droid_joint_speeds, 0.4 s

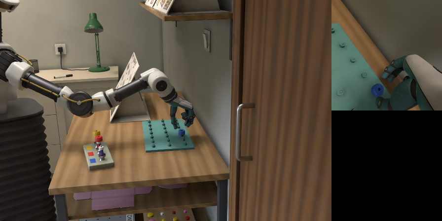R joints 57 39 59 37 -77 -16, 615 -558 61, 0 0 -100, 100 -7 0, 38, tips 15 20 125, 24 73 125, 7 74 125, -10 40 66, -22 39 60. Torso joints 238. Base. Camera -216 -1770 594, 50 81 -30, 84 -54 -3

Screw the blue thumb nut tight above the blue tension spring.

[-0.09, -0.02, -0.06, 0.02, 0.14, -0.03, 0.60, 0.000, 0.000, 0.000, 0.000, 0.000, 0.000, 0.000, 0.000, 0.000, 0.000, 0.000, 0.000, 0.000, 0.000, 0.000, 0.000, 0.000, 0.000, 0.000]
